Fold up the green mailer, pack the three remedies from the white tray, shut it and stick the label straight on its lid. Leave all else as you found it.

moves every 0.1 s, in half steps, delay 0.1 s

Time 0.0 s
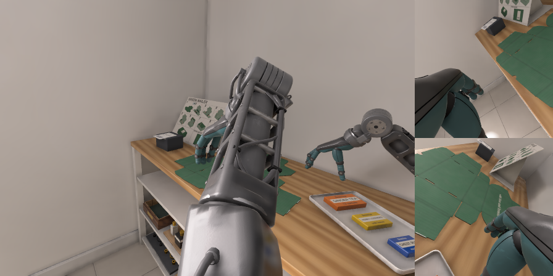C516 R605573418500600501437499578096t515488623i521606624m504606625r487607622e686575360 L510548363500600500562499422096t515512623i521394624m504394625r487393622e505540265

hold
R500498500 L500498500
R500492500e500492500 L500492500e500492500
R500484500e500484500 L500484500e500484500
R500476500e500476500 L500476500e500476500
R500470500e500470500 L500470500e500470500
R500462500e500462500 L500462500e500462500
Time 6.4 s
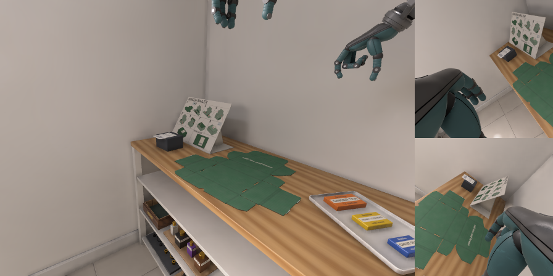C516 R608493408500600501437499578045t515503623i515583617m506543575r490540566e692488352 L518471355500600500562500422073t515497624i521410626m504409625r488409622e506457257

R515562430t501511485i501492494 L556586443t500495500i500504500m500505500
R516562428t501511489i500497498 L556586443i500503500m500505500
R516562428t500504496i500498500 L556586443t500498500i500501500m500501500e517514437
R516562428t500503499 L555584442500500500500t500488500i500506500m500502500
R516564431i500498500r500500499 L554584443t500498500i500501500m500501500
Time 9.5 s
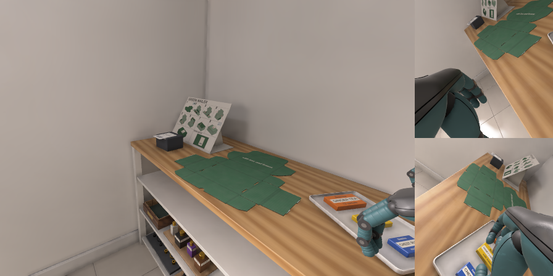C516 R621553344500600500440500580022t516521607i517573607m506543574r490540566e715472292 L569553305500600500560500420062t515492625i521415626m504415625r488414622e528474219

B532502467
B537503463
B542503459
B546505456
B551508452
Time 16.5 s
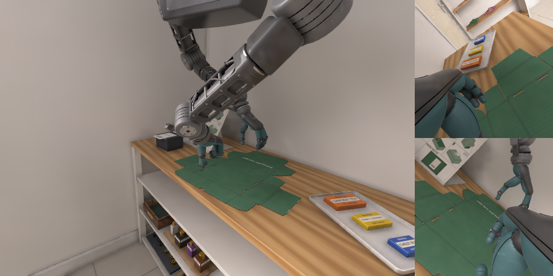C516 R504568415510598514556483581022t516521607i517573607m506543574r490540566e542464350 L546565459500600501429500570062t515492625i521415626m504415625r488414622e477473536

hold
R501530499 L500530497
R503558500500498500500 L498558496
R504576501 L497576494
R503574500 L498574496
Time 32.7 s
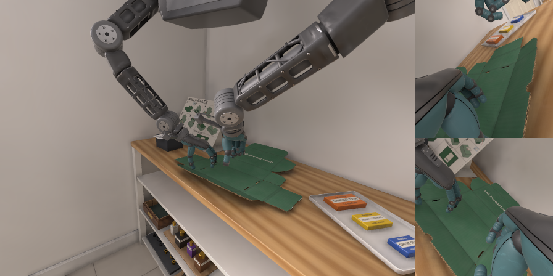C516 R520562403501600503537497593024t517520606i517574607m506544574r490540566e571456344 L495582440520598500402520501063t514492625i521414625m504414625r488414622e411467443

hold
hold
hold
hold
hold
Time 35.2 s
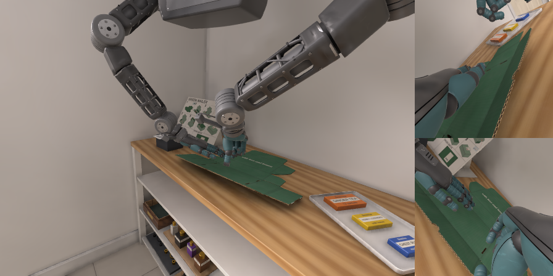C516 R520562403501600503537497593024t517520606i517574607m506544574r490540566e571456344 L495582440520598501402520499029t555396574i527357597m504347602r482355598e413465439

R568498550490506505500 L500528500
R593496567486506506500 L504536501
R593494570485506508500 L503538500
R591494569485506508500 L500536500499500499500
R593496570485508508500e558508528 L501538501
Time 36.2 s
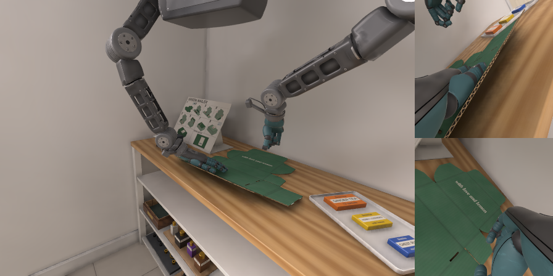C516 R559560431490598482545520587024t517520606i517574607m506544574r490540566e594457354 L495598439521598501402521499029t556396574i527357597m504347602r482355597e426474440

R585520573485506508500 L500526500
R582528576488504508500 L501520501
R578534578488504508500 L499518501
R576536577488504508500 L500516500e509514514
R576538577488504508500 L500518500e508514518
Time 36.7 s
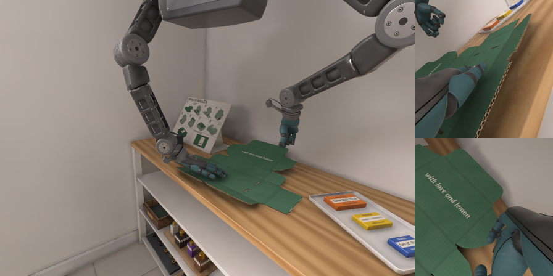C516 R580565449483594472547533582024t517520606i517574607m506544574r490540566e602465368 L495604439521598501402521499029t556396574i527357597m504347602r482355597e432478442

R576538577488504508500 L499518499e508514518
R575534575489504506500 L500518500i500500501e512514516
R551522551492502503500 L500514500
Lm501504505
hold
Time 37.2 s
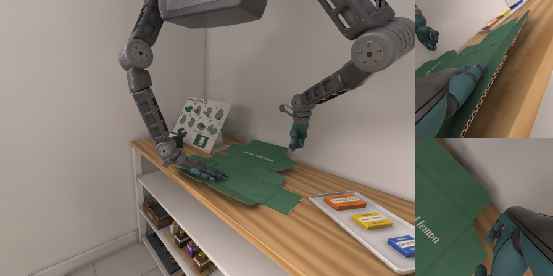C516 R597573467477590463548544576024t517520606i517574607m506544574r490540566e604475386 L495607440523597501403523499032t556396574i527354594m504343598r482353595e434481445

R500500497 Li499503504m501505506
Li500504504m501506507
R503514503 L500510500m501507508r500503503
R507546507 L500518500m501507508
R511572512500498500500 L497522500m501507508r500503503
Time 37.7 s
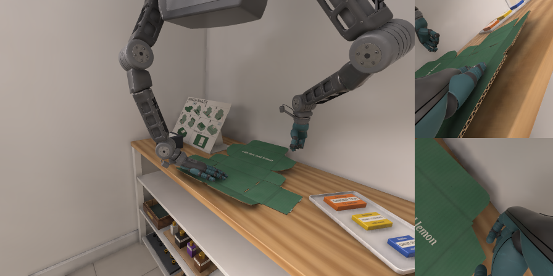C516 R598574467477590463548544576024t517520606i517574607m506544574r490540566e604476387 L496607439524597501403524499032t556396574i527355595m504344599r482354596e434481446

R512582514500496500500 Lm501508509r500504504
R506572505
R488550486 Lm501509510r500504504
R471520469 Lt499500501i499505505m501509511r500504505
R464490459 Li499505506m500510511
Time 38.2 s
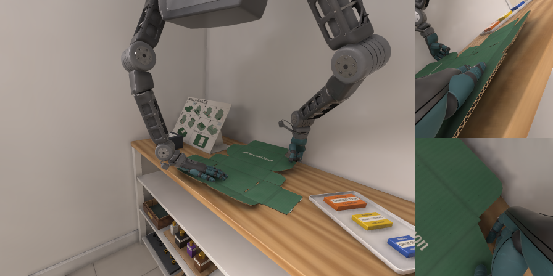C516 R599591468478590462546544577024t517520606i517574607m506544574r490540566e598482395 L496608440526596501404526499032t556396574i527354594m505343597r482353594e436482447

R467460462 Li499505505m500511512
R471432466e524466446 Li499507508m500512513r500505506
R467416465501496501500 Lt501501500i499505506m500512513r500505506
R463412461503486500500i500496499 Li499505506m500512513r500505507
R459418453506478500500i500495498 Lt500500499i499505506m500513513r500506507
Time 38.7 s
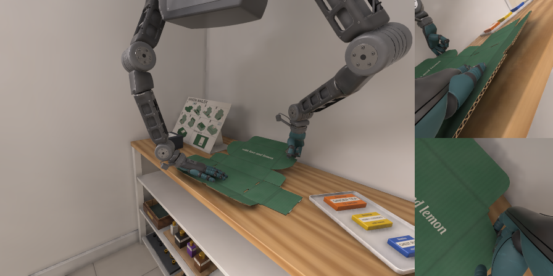C516 R593580461479591463546542578026t517520606i516578609m506544575r490540566e601476383 L496607439527596501404527499031t555396575i527355595m505344599r483354596e436482447

R456426447510470498500i501493498 L497516500i499506507m500513514r500505506
R453434442511464497500i501492497 Lt500499500m500514514r500507507
R452446440513460498500i501491497m500500501 Li498506507r500506506
R453458442511460499500i502490497 Lm499514514
R456468444513460501500i501490497 Lr499505505
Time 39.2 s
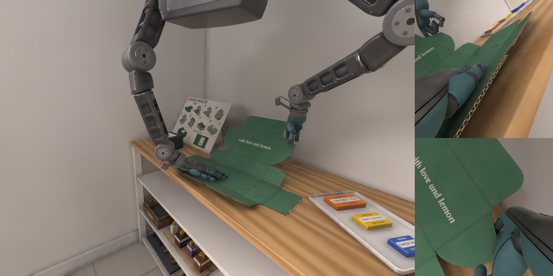C516 R585561450492595469527532591026t517520606i516578608m506543572r490540566e608460369 L496607439528596501404528499030t556396574i527357597m505346601r483355598e436482447

R459476447513460501500
R463484448510458501500i501493498m499501503 Lr499504504
R466488454510458501500 Lm500514514
R471490458511458502500m500502504 Li499505505
R472492459511460502500i500499500 Lm500515514r500504504
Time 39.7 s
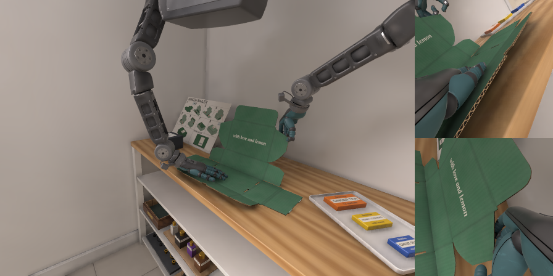C516 R577554439501598478495522597021t517520606i517570606m506543573r490540566e614447363 L496607439528596501404528499030t556396574i527357597m504346601r482355598e435483447

R474494460510460504500i500501501 Lm500514514
R472496462510460504500m500500499 Lm500515514
R472500462512460505500i499502501
R470504462512460505500i499502501 Lr500504505
R471506463510460507500i499502501 Lm500515514
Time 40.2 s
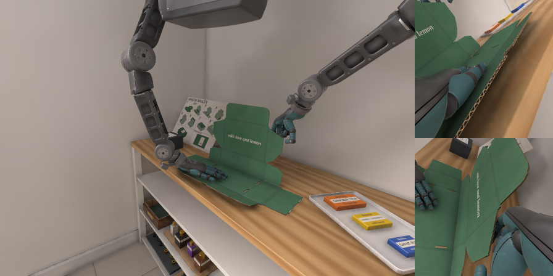C516 R570553430504599489461512591023t517520606i517571607m506544575r490540566e617439362 L496607439528596501404528499030t556396574i527357597m504346601r482356598e435482447

R471510466509460505500i499502501
R472516472509460505500 Lm500516515r500504504
R469526478506458505500i500502500 Lr500503504
R469534483504458504500
R471542490503460503500 Lr501503503
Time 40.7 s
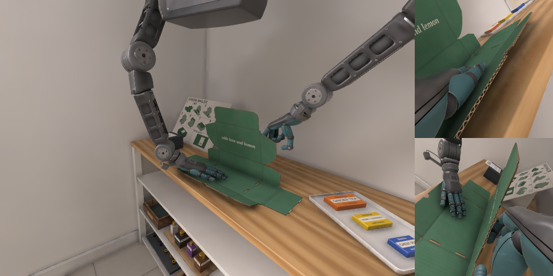C516 R562557422502600498432503573024t517520606i516574608m506544575r490540566e619439366 L496607439528596501404528499030t556396574i527357597m504346601r482355598e436482447

R468550493502464504500 Lr501507507
R472556504500470503500 Lm500516515r501503503
R474562514500480500500i500500501 Lr500503502
R477562522500486500500 Lr500502501
R479562527500492500500 Li498503504r500502501
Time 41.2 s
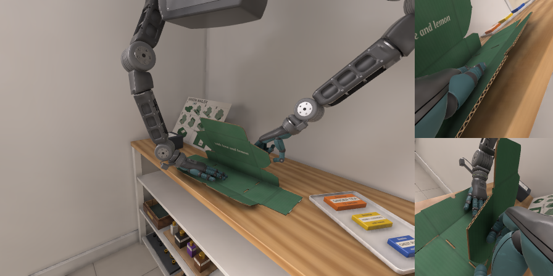C516 R556569423500600500414500552025t517520606i516574607m506544575r490540566e623451381 L496607439528596502404528499029t556396574i527357598m505347602r483356599e436482447

R486558530500494500500 Lr500502500
R487552526
R492546533i499504501 Lr500503500
R492542536i498507502 Lr501504502
R490538534i497511504 Lr501503501
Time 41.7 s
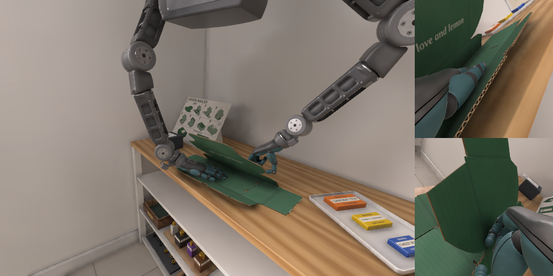C516 R553583428500600500412500548020t517520606i518566605m506544575r490540566e620462393 L496607439528596501404528499030t556396574i526356597m504346601r482356597e436482447

R489532530i497515505 Li500505504m501517515r501502502
R491530510i497512504 Li500505504m501517515r500500501
R493526499i498511504 Li500503503r500501502
R491524498 Li500504505m501517516r500502503
R491522495t500499501i497510505 Li500504504
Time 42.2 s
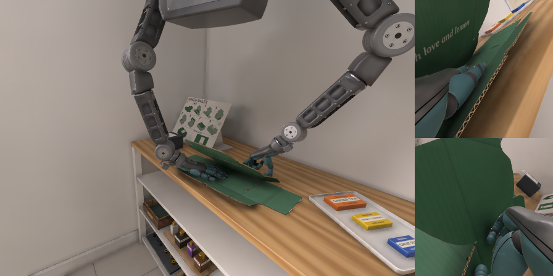C516 R552589434499600501412499548023t516520606i517573605m506544575r490540566e618467400 L496607439528596501404528499030t556396574i527357597m504346601r483357597e436482447

Ri497511506 Li499504504r499502503
Lr499502504
Li499505505r499503504
Ri497512506 Lm500518517r499503504
Ri497512507 Li499504505r499502503
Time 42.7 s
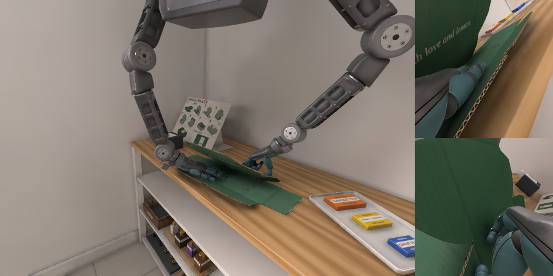C516 R552589435498600501412498548023t516520606i517573605m506544575r490540566e617467401 L496607440528596501404528499030t556396574i527357597m505346601r483356598e436482447

R492514488t501499501i498508505 Lr499501502
R500494482t501502500i500500502m500500499r500500499
R510470471t501505499i500496500m500500497r500500497 Lr499501501
R518450465t501507499i501493499 Lr499501501
R527440467500500500500t500499501i500500501m500500501r500500501 Lm499519517
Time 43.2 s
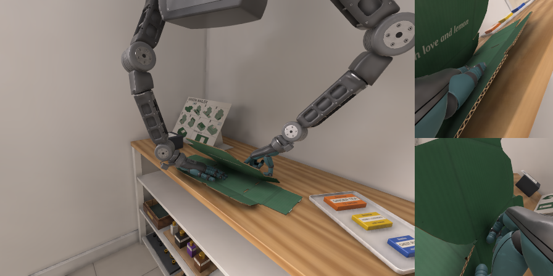C516 R552587433499600501412499548021t516522606i517573607m506544573r490541565e619465398 L496607440528596502404528499030t556396574i527356597m505346601r482355598e436483447

R526446480501502501500
R515468486
Rt500498500i500502500 Lm500519517
R500500500
hold
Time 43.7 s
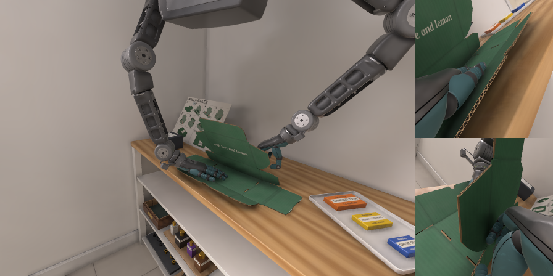C516 R557577428499600501413498549022t516521607i517573608m506544574r490540566e624456392 L496607439528596501404528499030t556396574i526357597m504346601r482355597e435482447

Ri500501500 Lm500520517r500501501
R500500500 L500500500500500500500r501501501
hold
Li500501501m500517514
Li501497497m500515511r500500499
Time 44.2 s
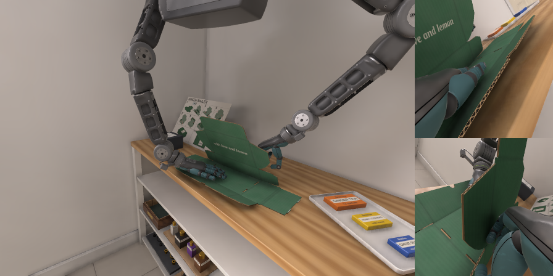C516 R557577428499600501413498549023t517521606i516574608m506544574r490540566e624456392 L497606440532595502405532499024t556396574i526360601m505353608r483356598e435483447

Li501496496m500514511r500499499
R501498499i500499500 L496512499498500511500m500513510
R508484494 L490524499497500521500m499512509
R516466488501502501500 L486534498496498531500m499511509e499502504
R526450483 L490530499497498527500m499513512
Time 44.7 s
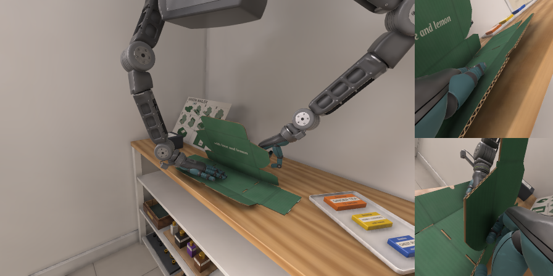C516 R558575428499600501413498549023t516521606i516573608m506544574r490541566e625455392 L496607439528596501404528499030t556396574i527356597m504347601r482355597e435482447

R532446483500502503500 L494526500m500514514r500501501
R541450499502504504500 Lm500514515
R545460516503504506500 L499522501498500520500i500504504m500515516r500503504
R547468529503504506500 Li500504505m499515517r500505505
R550476534502504504500 Li500505506m499517518r500505506
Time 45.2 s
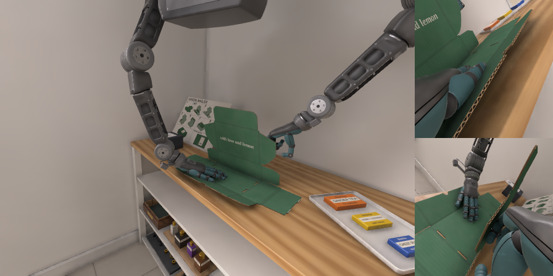C516 R566563427495600503414494552023t516521606i517573608m506544574r490541566e631442391 L495608439525597501403525498033t556396574i527353592m505342596r482351593e434483448

R549480536502504504500e515470525 Li500505506m499519520r500506507
R546486533503504503500e509478508 Lt499500501i500506506m499520520r500505506
R540494528501506501500e503488500 Li500506507m499521521r500506507
R535502524501506501500e501494499 Lm499523522r500506507
R534506522501508501500e498502496 Lt501501500i499507508r500507508
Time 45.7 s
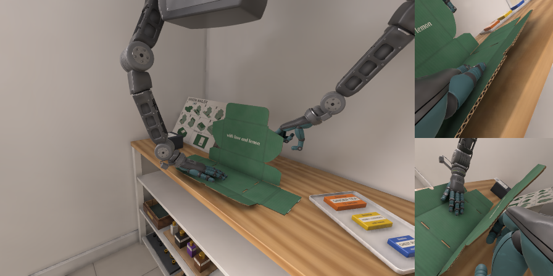C516 R577559435493600505417491555023t516521606i517573608m506544574r490541566e634435396 L495607439526597501403526498032t555396574i527354593m504343598r482353594e434482447

R541510518501508501500e497506492 Lr500507508
R555514504503510503500e495504482 Lt501500500m499523521r500507508
R573520490503510503500e491506471 Li500507507m500523521r500507508
R582522474502510504500e486508458 Lt499499500m500524521r500507508
R575522465502512504500e482512451 Li500507507m500524521r500507508
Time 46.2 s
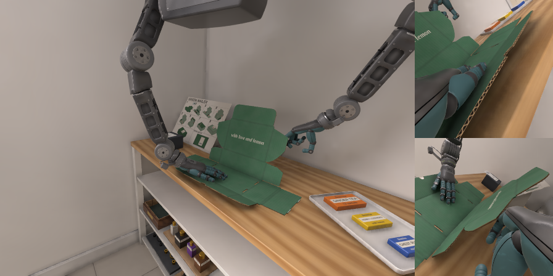C516 R590563437491599507422488561023t516521606i517573608m506544574r490541566e633436393 L495607439526596501404526498031t556396574i527356595m504345600r482354596e434482447

R534518442503518503500 Li499507508m499525522r500507508
R485514422503526503500 Lr500507507
R443508414503530503500 Lt501501500i499507508m499525521r500506506
R428504416503532500500 L494522500t501500500
R418502418503530500500 L499496499i500506507m500525521r500507506
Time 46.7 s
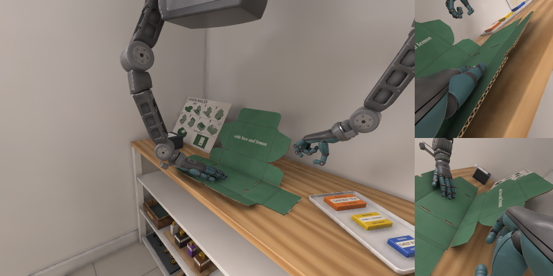C516 R590566421489599511435484575023t516521606i517573608m506544574r490541566e628438379 L496607439527596501404527498030t556396574i527357597m504346601r482355598e434482447

R418502415501530501500 L503466497r500506506
R411502423503532503500 L507442495497498521500t499500500
R404506433504534501500e471534479 L510434498498500517500i500497497m500517512r500497498
R397510459506538500500 L519438512501514514500i500495495m500506504r500494494
R397516483506540500500 L531448525502528510500i500495495m500485489
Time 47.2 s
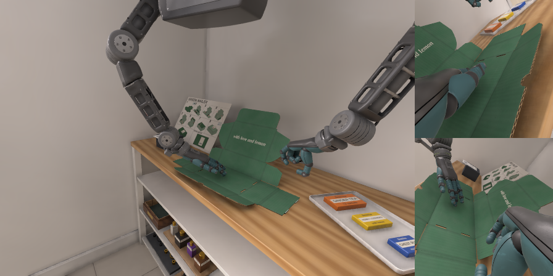C516 R569567402492598517458482589023t516521606i517573608m506544574r490541566e620441368 L497595439517598500402517499016t555396574i527360601m504370621r482359602e423475443

R393518508506540500500 L533462532502534510500i500498497m500482485
R392520516506540500500 L527472527502536510500m500483485
R393520520507540498500 L526476528502538510500m500491491
R393520520508540500500e413584497 L521478530501538511500i500501500m500495495
R392520521507540501500 L520478529501538511500i500501500
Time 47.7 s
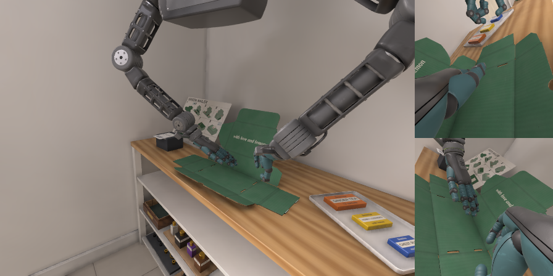C516 R543572404500597524491476597023t516521606i517573608m506544574r490541566e606460365 L505586446509600499405509529028t555396574i526360601m504348603r482355598e414482479

R392518521507538501500 L521478527501538511500i500496495
R392518518506538500500 L525478526499538510500
R393518520507540498500 L526478528499538510500
R394520523508540500500e359552519 L528476528500538508500i501497496
R401518521507536501500e367542525 L525478526500534508500
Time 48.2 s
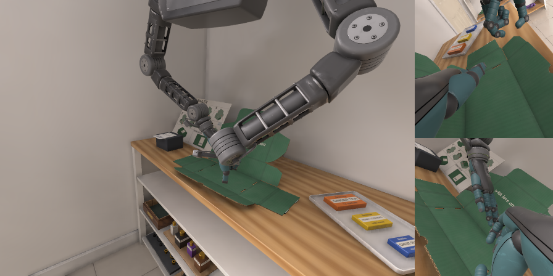C516 R516576410509595529524469592023t516521606i517573608m506544574r490541566e578477365 L509581454500600499418500557029t555396574i526359600m504347602r482355598e430484516

R438510515503522500500 L518488516500522506500i500501500
R478504504500510500500 Li500497496
hold
L501500499500500500500
L501500501
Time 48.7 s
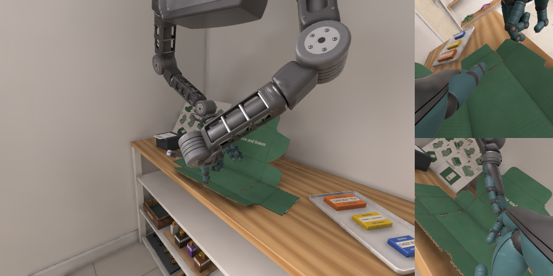C516 R506578412513594530537467587023t516521606i517573608m506544574r490541566e559483369 L512579456496600499426498568028t555396574i526359601m504347602r482355598e442482527

hold
Lt505502501i500499499
Lt520521513i500508508m501507507r501511510
Lt520550532i499519516m502519516r502550523
Lt495577544i498529520m502535520r506591502
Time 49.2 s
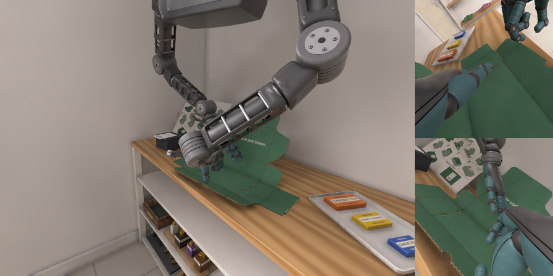C516 R506578412512594530536467587023t516521606i517573608m506544574r490541566e559483369 L512579456496600500426497568035t569408582i526364605m505351607r483363605e443482527

Lt451589537i498521513m501535515r507587463
Lt443568517i499514507r505548448
Lt459536502i499508504m500512502r502512466
Lt482515497
Lr500500496
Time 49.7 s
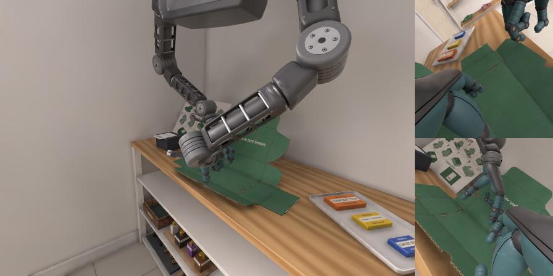C516 R506578412512594530536467587023t516521606i517573608m506544574r490541566e559483369 L512579456496600500426497568096t519508624i524392623m506392625r490460569e443482527

Lt497503499
Lt499500500i500502501m500502500
R497508500 L499506501t499489501i500515501m500513500
R497522500 L499516504t500488501i500514501
R496532502 L499524504500502497500t500487501i500511500m500512500
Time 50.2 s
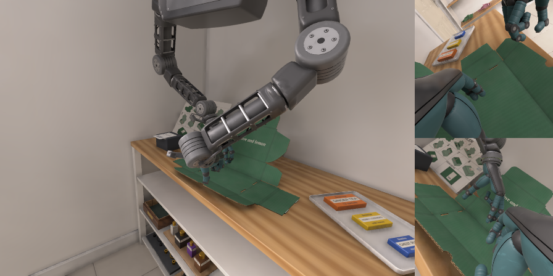C516 R505579412512594530536467587023t516521606i517573608m506544574r490541566e559483369 L512579456496600500426497568088t515505624i523405626m506401625r490460566e443482527

R496536502501500499500 L499526504t500489500i500510500m500512500
R494536500501502499500 L497524503500502497500t500488500i500511500m500512500
R493534499 L497526503500500497500t500499500i500499500m501500500
R494534500 L499526504t500490500i500503500m500504500r500500499
R494534500 L499526504500502497500t500497500m500504500r499500500
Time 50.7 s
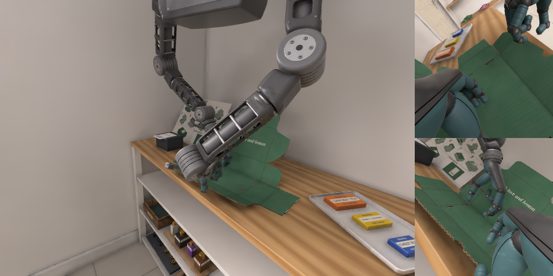C516 R504588412513594531537466587023t516521606i517573608m506544574r490541566e551485374 L512586458498600500427499568063t515492625i523415626m506414625r490460566e444483526

R496536502 L500524506i500503500r500500501
R494536500500502500500 L499522504501500499500t500496499i500501499r500500501
R496526499 L500516500501500499500t501486498i500506499m500506499r500500497
R496512499 L499514499t500496500i500503500m500503500r500500499
L501514501t500505500i500499500m500499500
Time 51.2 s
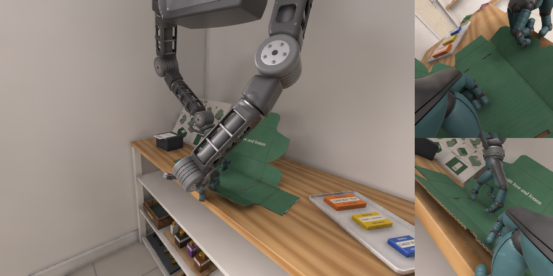C516 R503595412514594532538466586023t516521606i516573608m506544574r490541566e541487381 L511591458500600500428500569042t516479624i523422625m506422625r490460565e445484524

L500514500
L500512500r500500501
L500514500
Ri500499500 L499514501
Lt500500501
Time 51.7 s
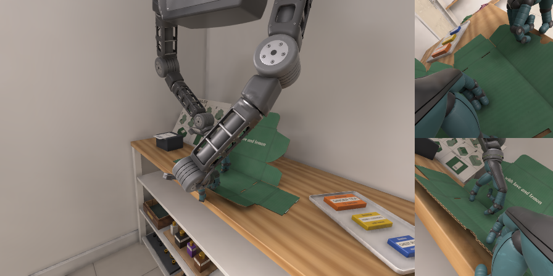C516 R503596412514594531538466586023t516521606i516573608m506544574r490541566e541487381 L512593458500600500428500569051t515487624i523422625m506421625r490460566e447485523

Li501497501m500497501
hold
Lt499499501m501497501
R503500503 Li500496501m501497501
R515500513 L496516502
R527500527 L496518502i500495501m500497501
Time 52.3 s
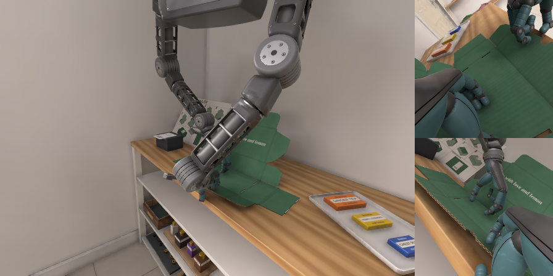C516 R503596413513594531538466586022t516521606i517572608m506544574r490541566e541487381 L512593458500600500428500569051t516487625i524422625m507420625r490460566e447485523

R533500532e547508499 Lm500497501
R530498530499500501500e547506499 Lt499499500
R524492521494500503500 Li501493500
R518480513489500503500 Lt499499499m500497501
R512470511486498506500 Li501493500
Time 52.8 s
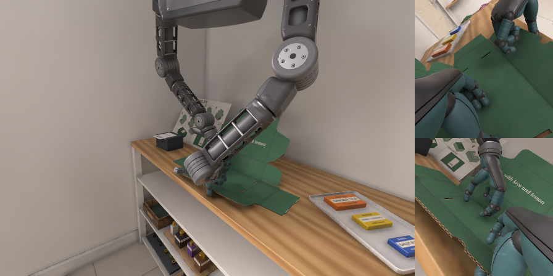C516 R510595419512595528538469587023t517521607i517572608m506544574r490541566e551488379 L512593458500600500428500569052t515487625i524421626m506420625r490460566e447485523

R516464515488498505500t500501500
R521460519496500502500 Li501493500
R524460524506500497500
R528464528512500495500t499502499
R532470534515500495500t499503498
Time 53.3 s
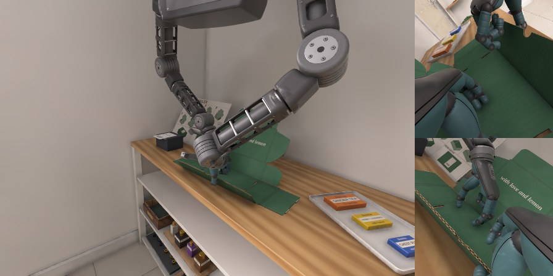C516 R514586423511596524538473589024t517519608i517572608m506544574r490541566e563485373 L512593458501600500428501569054t515488624i524417625m506420625r490460566e447485522

R534478536515500495500 Lt498498501i500497501
R536488538514500494500t499504497 Li500498501
R536498538514500494500e515508519
R536504535514500494500 Lt499497500m500499501
R533512532512500495500 Lt500494500i500502500m500503500r500500498
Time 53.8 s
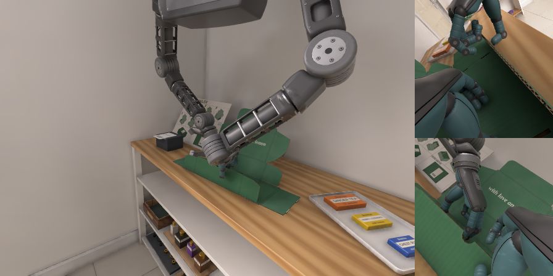C516 R522582432515592536536461585023t517520606i517572608m506544574r490541566e568485374 L512593458500600500427501569054t515487625i524417626m506420625r490460566e447485522

R528518528508502497500 Lt500492499i500504499m500504499r500500497
R524520524t499503499 Lr500500497
R522520520501500499500 Lr500500497
R518520516t499502500 Lt500493500r500500497
R513520512t499501501 Lt500495500i500503500m500499500
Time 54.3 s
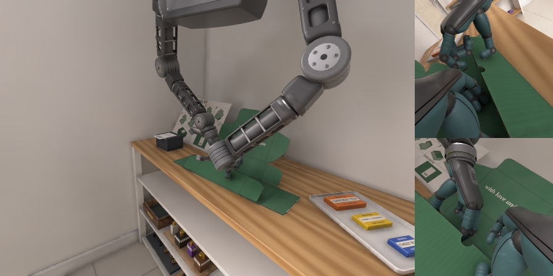C516 R527586438517590540536456583020t517523604i517572608m506544574r490541566e568487378 L512593458500600500427500569052t515487624i524417625m506423624r490460562e447485522

R513516512t499500502 Lt500496500m500498500r500499498
Rt499498503 Li500502501m500498501r500499500
Lt501497500m500498501r500500502
Rt499497504
Rt499496504 Lt501496500r500500502
